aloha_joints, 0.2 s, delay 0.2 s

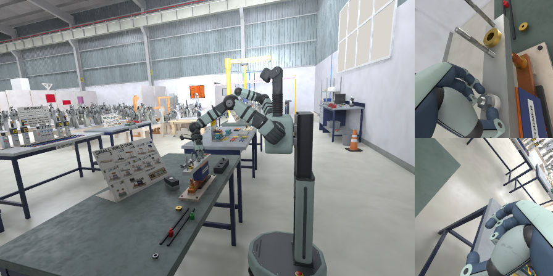R joints 159 53 44 87 75 -13 -52, 511 -409 314, 0 0 -100, 98 -20 0, 26, tips 13 13 91, 13 66 91, 5 37 62, -8 34 55. L joints 134 1 5 82 69 -55 69, 481 352 162, 1 0 -100, 55 -83 1, 15, tips 14 -20 90, 14 -58 91, 5 -37 62, -9 -34 55. Torso joints 720. Base. Camera 51 1452 518, 31 -93 -19, -95 -31 -6
[2.334, 0.018, 0.081, 1.433, 1.207, -0.952, 1.209, 0.18, 0.014, -0.020, 0.090, 0.014, -0.058, 0.091, 0.005, -0.037, 0.062, -0.009, -0.034, 0.055, 2.767, 0.933, 0.770, 1.527, 1.306, -0.226, -0.911, 0.32, 0.013, 0.013, 0.091, 0.013, 0.066, 0.091, 0.005, 0.037, 0.062, -0.008, 0.034, 0.055, 0.720, 0.000, 0.000, 0.000]

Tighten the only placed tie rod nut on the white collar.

[2.320, 0.007, 0.066, 1.409, 1.218, -0.985, 1.208, 0.18, 0.015, -0.020, 0.091, 0.014, -0.058, 0.092, 0.005, -0.037, 0.062, -0.009, -0.034, 0.055, 2.766, 0.932, 0.769, 1.525, 1.305, -0.227, -0.912, 0.32, 0.013, 0.012, 0.091, 0.013, 0.066, 0.091, 0.005, 0.037, 0.062, -0.008, 0.034, 0.056, 0.720, 0.000, 0.000, 0.000]
